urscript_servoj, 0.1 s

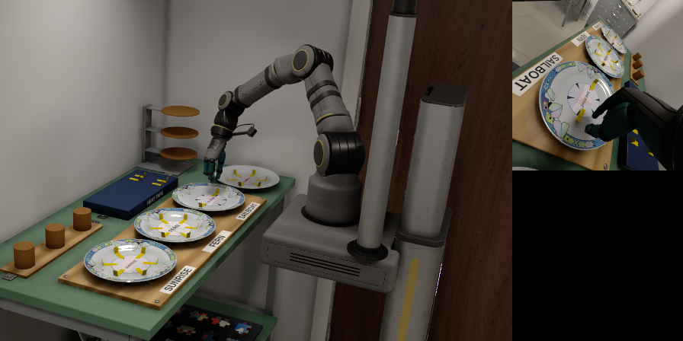R joints 54 43 28 90 10 60 -114, 442 -170 54, -3 -13 -99, 22 96 -14, 6, tips 12 26 104, 13 53 105, 5 37 61. Torso joints 539. Base. Camera -234 1490 731, 30 -89 -34, -94 -34 8
servoj([0.9505, 0.7512, 0.4864, 1.5793, 0.1769, 1.0509, -1.9973])
rq_move(235)
set_thumb([0.012, 0.026, 0.104])
set_index([0.013, 0.053, 0.105])
set_middle([0.005, 0.037, 0.061])
set_torso([0.539])
set_base([0.000, 0.000, 0.0000])

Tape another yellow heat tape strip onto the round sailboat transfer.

servoj([0.8493, 0.7249, 0.4249, 1.5636, 0.3031, 0.8310, -1.5956])
rq_move(237)
set_middle([0.005, 0.037, 0.062])
